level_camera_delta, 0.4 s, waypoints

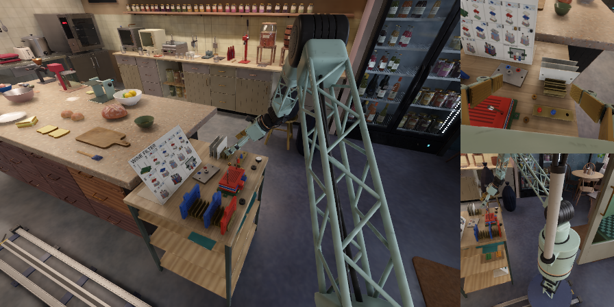R 8 662 968, -68 70 23, 35 4 93, 176. Base. Head -16 37. Camera 1666, 0 60 80, 100 0 0

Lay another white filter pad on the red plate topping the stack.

R471513585503504499500 E501500
